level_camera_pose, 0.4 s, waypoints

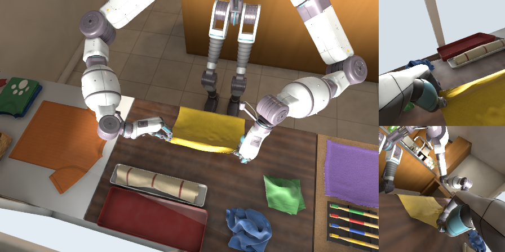R -162 947 429, 46 89 -9, 87 -43 23, 0, tips 20 53 153, 31 66 156, 6 61 155. L 144 951 347, -22 96 14, 25 -9 96, 0, tips 21 -48 154, 31 -62 155, 6 -58 153. Base. Camera 1812, -6 89 45, 100 7 0
R459737357546589491587457523000t500500500i500500500m500500500 L536738337478596514525491596000t500500500i500500500m500500500 B500500500

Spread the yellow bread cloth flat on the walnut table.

R459737356546589491587457523000t505529487i498478490m501489494 L536739336478596515525491596000t505467486i498521491m501507496
